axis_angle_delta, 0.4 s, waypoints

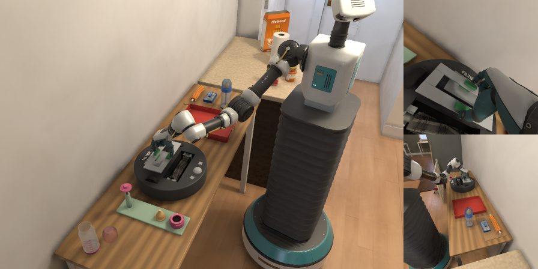R 565 -507 125, -1 0 -100, 18 -98 -1, 48, tips 15 3 124, 15 88 125, 6 45 62, -10 43 56, -22 42 51. Base. Camera 1418 244 1126, -66 -42 -62, -54 84 1

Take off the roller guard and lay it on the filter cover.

position: 0.7 -3.0 -2.0; rotation: -0.45 -0.88 -0.17 0.9; gripper: 3.3; thumb: 0.3 3.9 -0.6; index: 0.3 -3.7 -0.7; middle: 0.0 0.0 0.0; ring: 0.0 0.0 0.0; little: 0.1 -0.1 0.0
base: 0.0 0.0 0.0
